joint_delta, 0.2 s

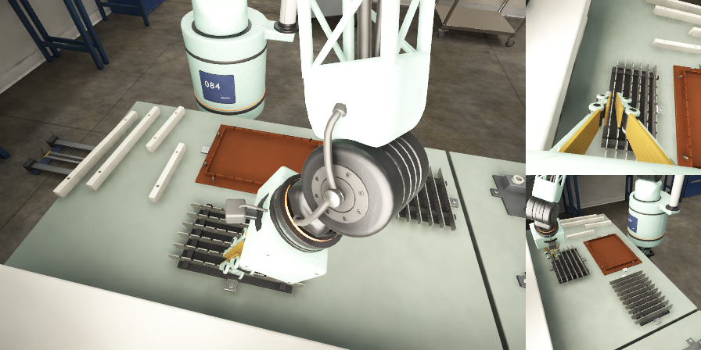R joints -28 49 99 -29 49 -40, 746 233 85, 0 -42 -91, -100 0 1, 13. Torso joints 198. Camera 909 311 581, -60 -10 -79, -20 98 3

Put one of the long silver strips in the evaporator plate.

R500513502492485511500
